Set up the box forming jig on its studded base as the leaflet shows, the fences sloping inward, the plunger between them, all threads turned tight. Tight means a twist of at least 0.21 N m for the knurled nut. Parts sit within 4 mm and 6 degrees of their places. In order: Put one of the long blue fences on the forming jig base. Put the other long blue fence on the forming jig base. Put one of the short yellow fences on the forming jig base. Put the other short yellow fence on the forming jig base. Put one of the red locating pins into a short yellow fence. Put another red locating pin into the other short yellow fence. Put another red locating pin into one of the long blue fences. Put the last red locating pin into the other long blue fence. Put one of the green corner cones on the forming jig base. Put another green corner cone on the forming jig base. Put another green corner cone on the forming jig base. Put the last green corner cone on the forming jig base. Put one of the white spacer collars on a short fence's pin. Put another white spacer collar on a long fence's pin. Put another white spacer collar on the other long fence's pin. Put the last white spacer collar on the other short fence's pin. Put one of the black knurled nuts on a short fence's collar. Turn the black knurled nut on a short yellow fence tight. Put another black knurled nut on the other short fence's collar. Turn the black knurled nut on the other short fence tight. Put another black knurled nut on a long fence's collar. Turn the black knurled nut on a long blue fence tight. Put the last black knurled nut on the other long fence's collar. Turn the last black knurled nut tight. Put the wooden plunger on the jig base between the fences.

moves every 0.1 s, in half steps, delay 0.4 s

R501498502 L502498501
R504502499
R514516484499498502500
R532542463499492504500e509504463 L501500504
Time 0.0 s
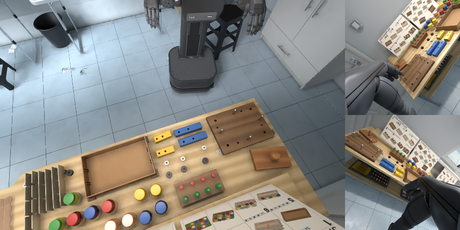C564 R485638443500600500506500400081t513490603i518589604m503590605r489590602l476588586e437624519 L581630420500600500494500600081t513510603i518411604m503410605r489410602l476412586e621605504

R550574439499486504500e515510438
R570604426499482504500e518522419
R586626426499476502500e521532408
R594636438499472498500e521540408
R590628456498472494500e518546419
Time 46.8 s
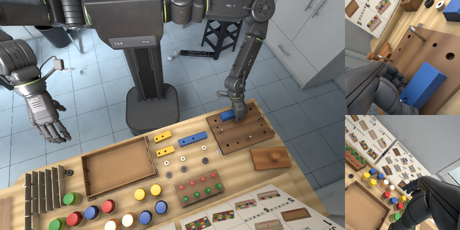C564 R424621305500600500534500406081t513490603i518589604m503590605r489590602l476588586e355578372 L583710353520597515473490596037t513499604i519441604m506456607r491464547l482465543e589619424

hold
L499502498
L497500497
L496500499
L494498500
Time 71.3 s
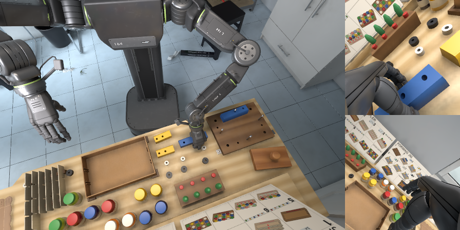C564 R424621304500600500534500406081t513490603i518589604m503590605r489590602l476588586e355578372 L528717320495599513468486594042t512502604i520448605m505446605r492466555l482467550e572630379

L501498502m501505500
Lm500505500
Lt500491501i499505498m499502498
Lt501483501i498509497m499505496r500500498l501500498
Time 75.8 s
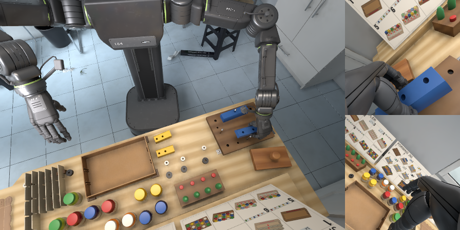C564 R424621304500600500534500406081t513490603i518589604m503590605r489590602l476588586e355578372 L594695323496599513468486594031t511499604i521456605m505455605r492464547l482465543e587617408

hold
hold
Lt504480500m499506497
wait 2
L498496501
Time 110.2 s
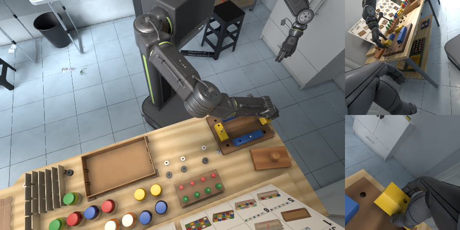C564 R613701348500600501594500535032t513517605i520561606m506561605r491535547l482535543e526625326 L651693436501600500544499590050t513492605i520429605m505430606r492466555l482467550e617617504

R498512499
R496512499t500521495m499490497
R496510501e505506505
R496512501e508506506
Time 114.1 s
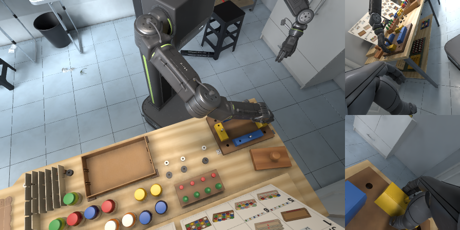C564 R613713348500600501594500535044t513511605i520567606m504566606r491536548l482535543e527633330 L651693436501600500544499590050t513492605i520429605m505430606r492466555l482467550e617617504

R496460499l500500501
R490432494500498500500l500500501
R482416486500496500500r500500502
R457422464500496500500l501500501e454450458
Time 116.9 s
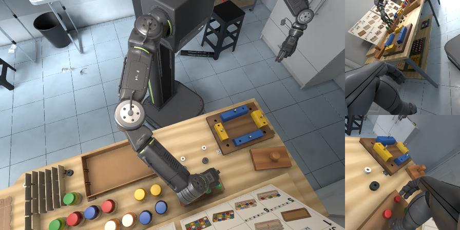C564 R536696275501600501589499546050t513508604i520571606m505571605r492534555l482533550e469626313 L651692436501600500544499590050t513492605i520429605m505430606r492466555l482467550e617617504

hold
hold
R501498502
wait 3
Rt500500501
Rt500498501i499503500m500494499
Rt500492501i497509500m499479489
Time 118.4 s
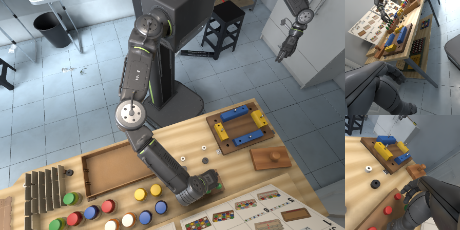C564 R535696275500600500589500546052t513500605i517580606m504549593r492534555l482533550e470626312 L651692436501600500544499590050t513492605i520429605m505430606r492466555l482467550e617617504

R499500502t500508501i500497501
R499502502t500514501i500492501
R499506502t500515501i500489501
R499508502t500511500i500488500
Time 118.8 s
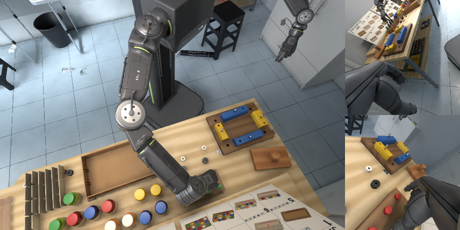C564 R535696275500600500589500546060t513490603i513589604m505537563r492534555l482533550e470626312 L651692436501600500544499590050t513492605i520429605m505430606r492466555l482467550e617617504

R499508502t500512500i500487500
R499508502t500513500i500487500
R499508502t500506500i500488500
R499506502t500502500i500495500
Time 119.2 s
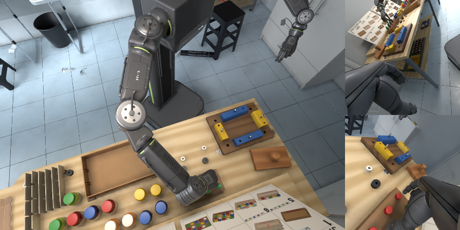C564 R535697275500600500589500546041t513504605i513579605m505537562r492534555l482533550e470626313 L651692436501600500544499590050t513492605i520429605m505430606r492466555l482467550e617617504

R499506502t500501500i500496500
R499504502t500503500
R498508501t500503499i500496499
R498522501t501510498i501489498m500500498r500500498l501501498
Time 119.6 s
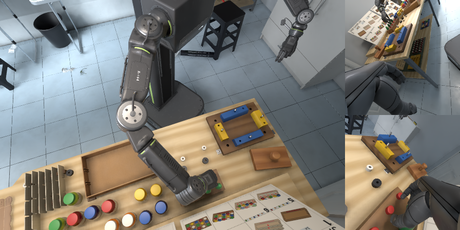C564 R535699275500600501589500546022t513515605i513563605m505537562r492534555l482533550e470627313 L651692436501600500544499590050t513492605i520429605m505430606r492466555l482467550e617617504

R498536501t500504500i500497500m501500500r500499500l501500500
R499540502t500509499i500493499m500500498r500500499l500500499
R501530502t499495501i499506501m500500501r500500501l500500501
R499516502498500499500
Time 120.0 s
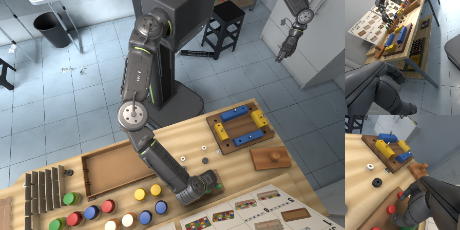C564 R535700275500600500589500546018t513518604i513560605m505537562r492534555l482533550e471628313 L651692436501600500544499590050t513492605i520429605m505430606r492466555l482467550e617617504

R499506502
hold
hold
Rt501498500
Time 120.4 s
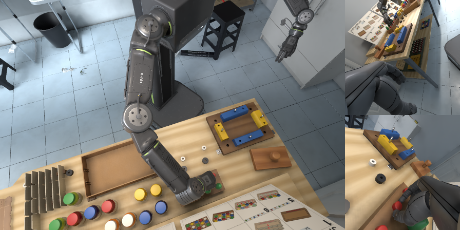C564 R535707275500600501589500546012t513522604i513557605m505537561r492534555l482533549e473631313 L651692435501600500544499590050t513492605i520429605m505430606r492466555l482467550e617617504

Rt501504500i500497500
Ri500496500
Rt500505500
Rt500505500i500495500
Ri500495500
Rt500504500i500495500
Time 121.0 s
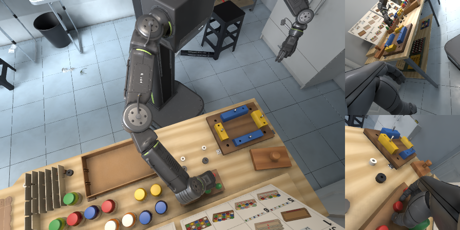C564 R535707275501600500589500547017t512519604i513560605m505537562r492534555l482533550e473632313 L651692436501600500544499590050t513492605i520429605m505430606r492466555l482467550e617617504

Rt500505500i500495500
Rt500505500i500495500
Rt500501500
Rt501506498i501494498
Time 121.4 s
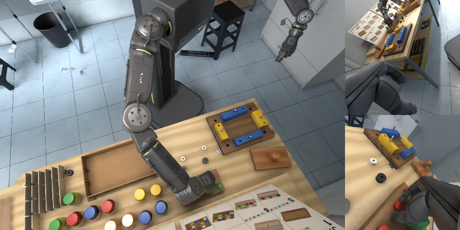C564 R535707275500600500589500546010t513524605i513555605m505537562r492534555l482533550e473632313 L651692436501600500544499590050t513492605i520429605m505430606r492466555l482467550e617617504

Rt501510496i502490496m500500498r500500498l500500498
Rt501514495i502487495m500500497
Rr500500497l501500498
R498498501m500500497l501501498
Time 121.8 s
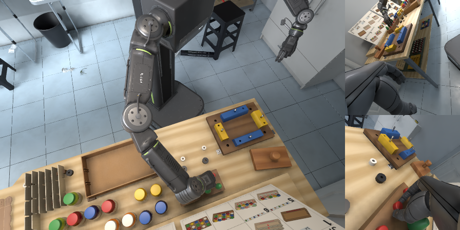C564 R535707275501600500589500547007t513525605i513553606m505537562r492534555l482533550e473632313 L651692436501600500544499590050t513492605i520429605m505430606r492466555l482467550e617617504

R498494501r500500498
R498482501m500500497r500500498l500500498
R499466502
R498444501m500500498r500500498l500500498
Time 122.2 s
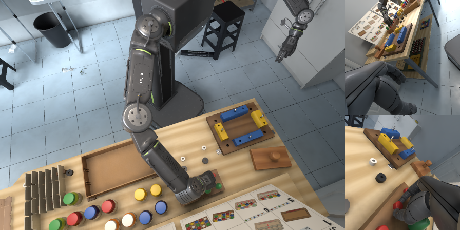C564 R535707275501600500589500547005t513527604i513551605m505537559r492534553l482533548e473632313 L651692436501600500544499590050t513492605i520429605m505430606r492466555l482467550e617617504

R502428508m500500498r500500498
R511428534e470460495
R523440566m500500498r500501498l500501498
R535462594
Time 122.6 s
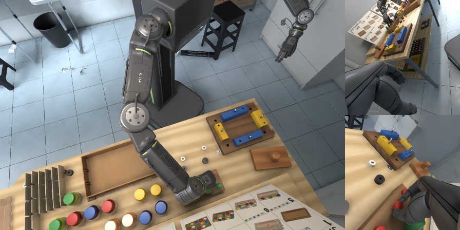C564 R535703275501600500589500546005t513527604i513551605m505537556r492534551l482533546e472630313 L651692435501600500544499590050t513492605i520429605m505430606r492466555l482467550e617617504

R539480610
R543490617
R543496619
R543498619t502513496m500501499r500501499e507490496
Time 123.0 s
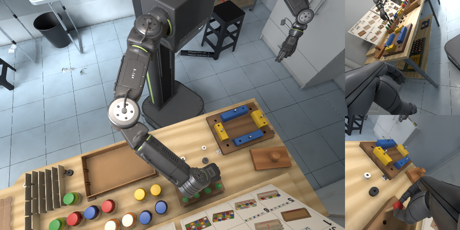C564 R538692282500600499589500546005t512527604i513551605m505537554r492534548l482534544e465624313 L651692436501600500544499590050t513492605i520429605m505430606r492466555l482467550e617617504

R543498619e517494495
R543498619e525494493
R543498619
R542504613
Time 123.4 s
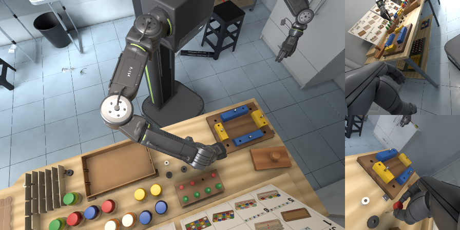C564 R546690302500600499589500546005t512527604i513551605m505537554r492535548l482535543e461621314 L651692436501600500544499590050t513492605i520429605m505430606r492466555l482467550e617617503

R538508606
R530516585
R520518563502500499500
R510514537
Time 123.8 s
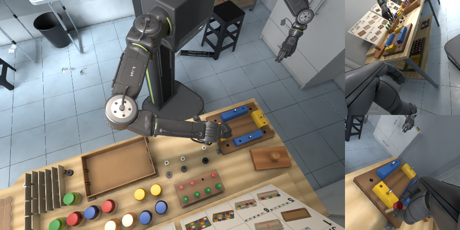C564 R554690323500600499589500546006t513527604i513551605m505538553r492536547l482535543e464620313 L651693436501600500544499590050t513492605i520429605m505430606r492466555l482467550e617617503

hold
hold
hold
hold
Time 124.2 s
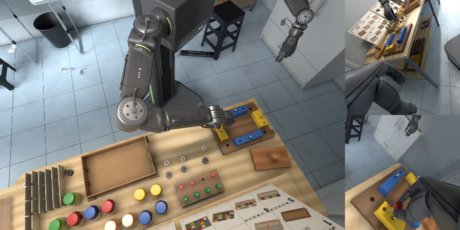C564 R559693337500600500589500546006t513527604i513551605m505538553r492536547l482535543e471621312 L651693436501600500544499590050t513492605i520429605m505430606r492466555l482467550e617617504

hold
hold
R498500499
hold
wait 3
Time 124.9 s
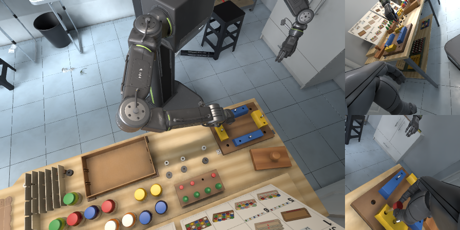C564 R559693339500600500589500547006t513527604i513551605m505538553r492536547l482535543e472622312 L651693436501600500544499590050t513492605i520429605m505430606r492466555l482467550e617617504

hold
R499500498
hold
R500502500
R498502501
R498504501
hold
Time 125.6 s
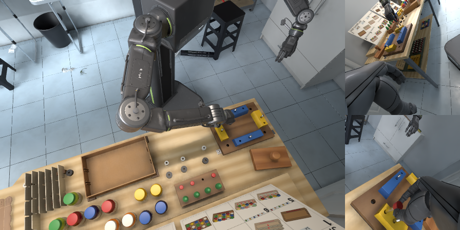C564 R560694338500600500589500546006t513527604i513551605m505538553r492536547l482535543e472622312 L651692436501600500544499590050t513492605i520429605m505430606r492466555l482467550e617617504

R499502502
R499502502
hold
R498502501
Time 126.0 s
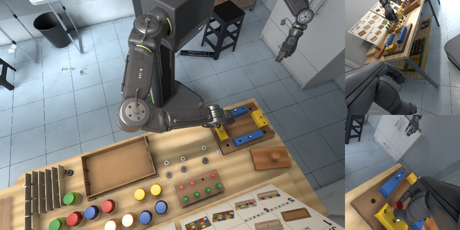C564 R560694338500600500589500546006t513527604i513551605m505538553r492536547l482535543e472622312 L651693436501600500544499590050t513492605i520429605m505430606r492466555l482467550e617617504

R498504501
R498506501
R498506501
R498508501
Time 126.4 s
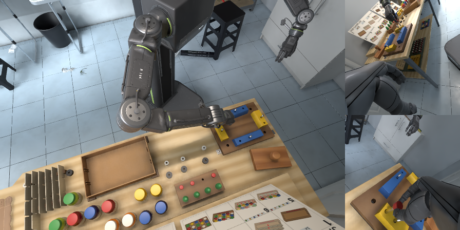C564 R560695338500600500589500546006t513527604i513551605m505538553r492536547l482535543e473623312 L651693436501600500544499590050t513492605i520429605m505430606r492466555l482467550e617617504

R498510501
R498512501
R498512501
R498512501
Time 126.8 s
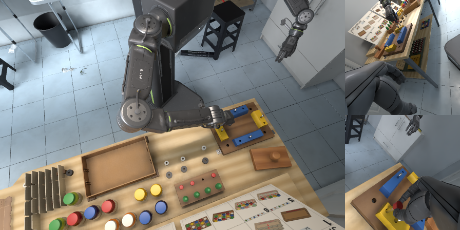C564 R560696338500600500589500546006t513527604i513551605m505538553r492536547l482535543e473623312 L651693436501600500544499590050t513492605i520429605m505430606r492466555l482467550e617617504

R499512502
R499514502501500498500
R498514501e508502500
R498512501
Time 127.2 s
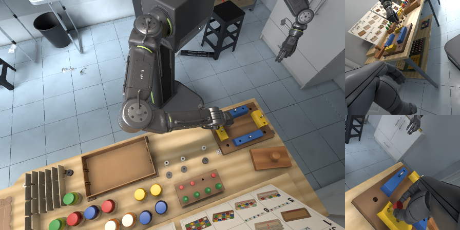C564 R560698338500600500589500547006t513527604i513551605m505538553r492536547l482535543e473624312 L651693436501600500544499590050t513492605i520429605m505430606r492466555l482467550e617617504

R498512501
R498512501
R498512501
R498512501
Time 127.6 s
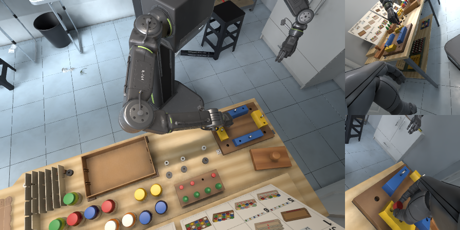C564 R560701338501600501588499547006t513527604i513551605m505538553r492536547l482535543e474625312 L651692436501600500544499590050t513492605i520429605m505430606r492466555l482467550e617617504

R498512501
R498510501
R498508501
hold
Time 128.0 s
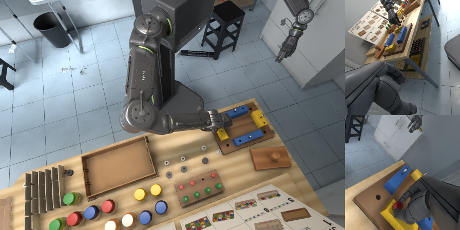C564 R560703338501600501589499546006t513527604i513551605m505538553r492536547l482535543e475626312 L651693436501600500544499590050t513492605i520429605m505430606r492466555l482467550e617617504

R498504501
hold
Rt500512496r499501500
R498498501
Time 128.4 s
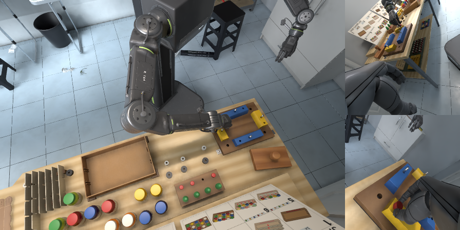C564 R560705338501600501588499547006t513527604i513551605m505538553r492536547l482535543e475627312 L651693436501600500544499590050t513492605i520429605m505430606r492466555l482467550e617617504

hold
hold
hold
hold
hold
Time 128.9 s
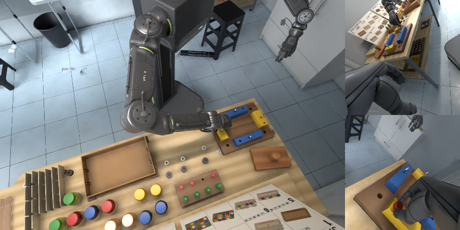C564 R560705338501600501589499547006t513527604i513551605m505538553r491536547l482535543e475627312 L651692436501600500544499590050t513492605i520429605m505430606r492466555l482467550e617617504

R498500501t501506498i501494498
Rt501500500i500499500
Rt500499500i500501500
Rt500499500i500502500
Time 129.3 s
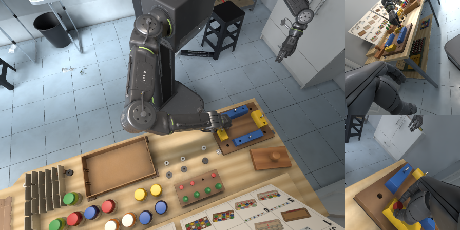C564 R560705338501600501589499547006t512527604i513551605m505538553r491536547l482535543e475627312 L651692436501600500544499590050t513492605i520429605m505430606r492466555l482467550e617617504

Rt500499500i500503500
Rt500498500i500503500
Rt500494500i500508500m500498503r500498502l500500502
Ri500506500m500500505r500499503l500499503
Rm500500505r500498506l500498505
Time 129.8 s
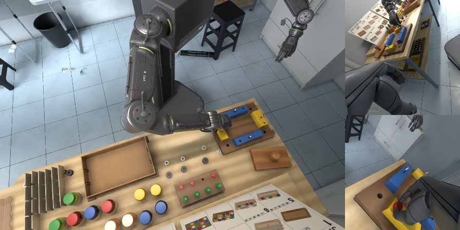C564 R560705338501600501589499547009t512524604i513553605m505538553r491536547l482535543e475627312 L651692436501600500544499590050t513492605i520429605m505430606r492466555l482467550e617617504

Rm500500505r500500504
R498490501m500499504r500500502l500500503
R498472501m500499504r500500502l501500501
R491456488l501500501
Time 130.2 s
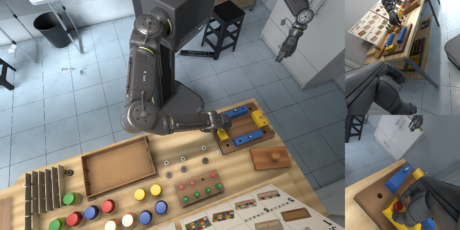C564 R560705338501600501589499547016t512520604i513560605m505537555r491535549l482534544e475627312 L651693436501600500544499590050t513492605i520429605m505430606r492466555l482467550e617617504

R479444468500502500500l501500501
R464448441500504500500r500500501
R451462416500506500500r500500501l500500501
R445480399500508500500
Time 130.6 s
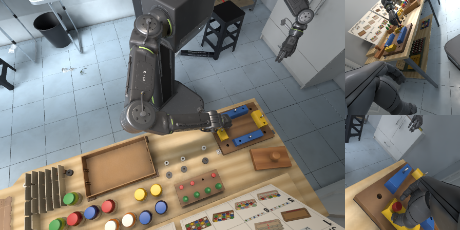C564 R560704338501600501589499546018t512518604i513561605m505536561r491534553l481533548e475626312 L651693436501600500544499590050t513492605i520429605m505430606r492466555l482467550e617617504

R441494393501508502500
R441500391
R439502392499504502500e473494507
R439502392498506501500
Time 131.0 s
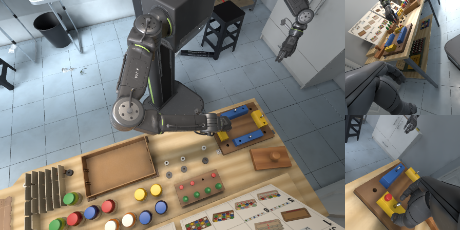C564 R555695329501600500589499545018t512518604i513561605m505536562r491534555l482533550e466622313 L651693436501600500544499590050t513492605i520429605m505430606r492466555l482467550e617617504

R439504392498506501500
R439504392498506501500
R441504391498506501500
R442502395498506501500
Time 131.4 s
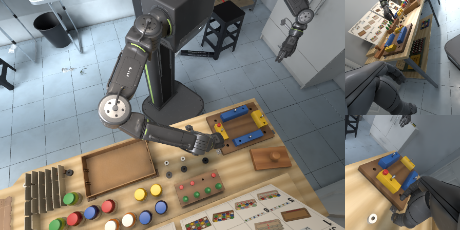C564 R544694310501600501591499541018t512518604i513561605m505536562r491534555l482533550e458622315 L651692436501600500544499590050t513492605i520429605m505430606r492466555l482467550e617617504

R446504403
R454502417500504500500
R462502433498504501500
R474502455
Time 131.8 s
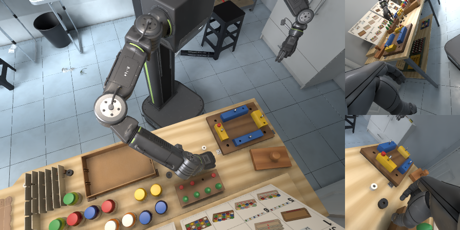C564 R533695290501600500593499538018t512518604i513561605m505536562r491534555l482533550e456622315 L651692436501600500544499590050t513492605i520429605m505430606r492466555l482467550e617617504

R486500479499502502500
Re508494498
R498498501
hold
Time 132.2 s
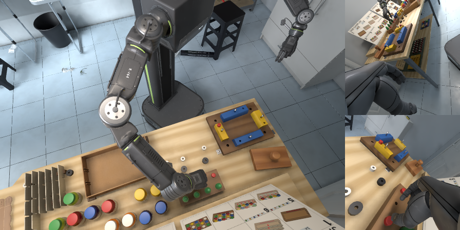C564 R525696274501600501594499535018t512518604i513561605m505536562r491534555l482533550e459624315 L651692435501600500544499590050t513492605i520429605m505430606r492466555l482467550e617617504

hold
hold
hold
hold
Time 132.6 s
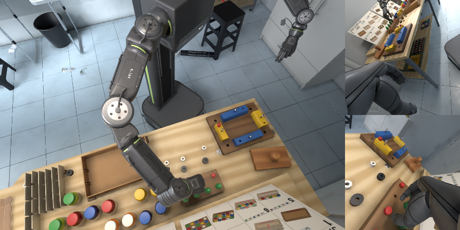C564 R523696271500600500594500535018t512518604i513561605m505536562r491534555l482533550e460624314 L651692436501600500544499590050t513492605i520429605m505430606r492466555l482467550e617617504

R501498502
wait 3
R499514502
R499528504
R501542504
R501546502
R498542501
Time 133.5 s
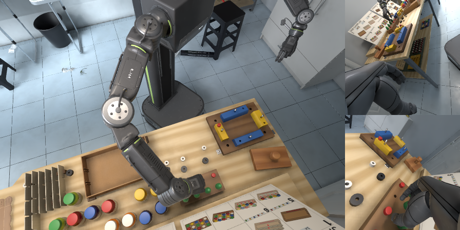C564 R523696271500600500594500535018t512518604i513561605m505536562r491534555l482533550e460624314 L651692436501600500544499590050t513492605i520429605m505430606r492466555l482467550e617617504

R499534502
hold
R499508502
hold
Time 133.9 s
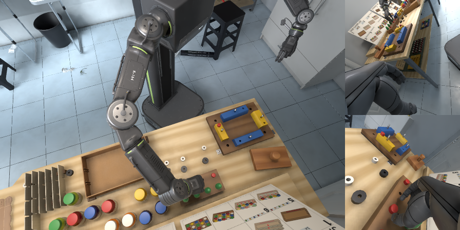C564 R523704271500600500594500535018t512518604i513561605m505536562r491534555l482533550e463627314 L651692435501600500544499590050t513492605i520429605m505430606r492466555l482467550e617617504

hold
Rt500502500i499498500
Rt501505500i500496500
Rt500504500
Rt500504500i500495500
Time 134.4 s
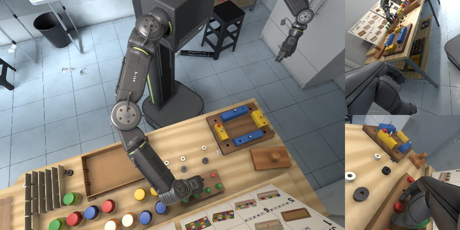C564 R523707271500600500594500535018t512518604i513561605m505536562r491534555l482533550e464630314 L651692436501600500544499590050t513492605i520429605m505430606r492466555l482467550e617617504

Rt500504500i500495500
Ri500494500
Rt500503500i501494500
Rt500498500i501493500
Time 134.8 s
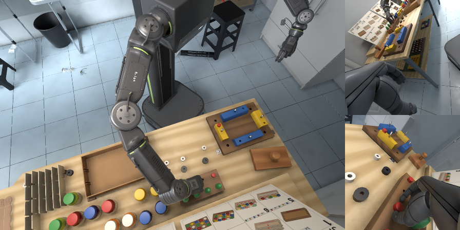C564 R523707271500600500594500535013t513522604i513559605m505536562r491534555l482533550e464630314 L651692436501600500544499590050t513492605i520429605m505430606r492466555l482467550e617617504

Rt500498500i501492499
R498502501i501492499
Ri501492499
Rt500504499i500496499
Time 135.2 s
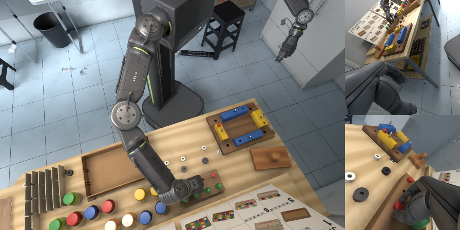C564 R524707271500600500594500535009t513525604i513555606m505536562r491534555l482533550e464630314 L651692436501600500544499590050t513492605i520429605m505430606r492466555l482467550e617617504

Rt501509498i501492497m500500499r500500499l501500499
Rt501514496i502488495m500500497r500500498l501500498
Ri502487495
R498498501m500500497r500500498l501500498
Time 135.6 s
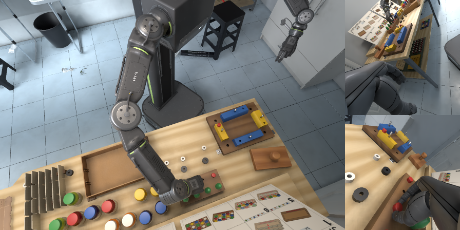C564 R524707271500600500594500535009t513522605i513550606m505536562r491534555l482533550e464630314 L651693436501600500544499590050t513492605i520429605m505430606r492466555l482467550e617617504

R498494501m500500497r500500498l501500498
R498482501r500500498
R498466501m500500497r500500498l500500498
R498440501
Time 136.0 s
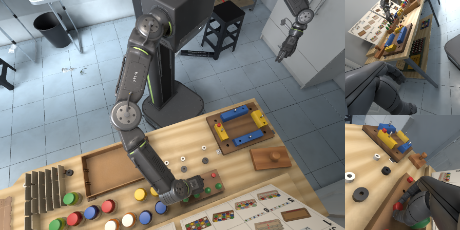C564 R524707271500600500594500535006t513524604i513549605m506536560r491534553l482533548e464630314 L651692436501600500544499590050t513492605i520429605m505430606r492466555l482467550e617617504

R501418504m500500497r500500498l500500498
R522410521e475456500
R550416541500502500500m500500498r500501498l500501498
R576438561500504500500
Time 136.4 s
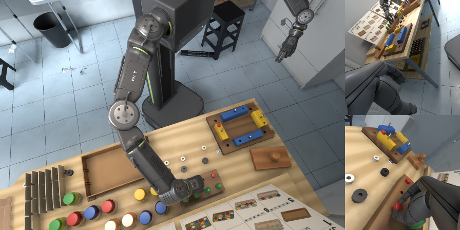C564 R524703271500600500594500534006t513524604i513549605m506537556r492534551l483533546e463628314 L651692435501600500544499590050t513492605i520429605m505430606r492466555l482467550e617617504

R593462573502504499500
R601482579502504499500m500501499r500501499l500501499
R604492582501504498500e543498489
R604496582499504498500e551496489
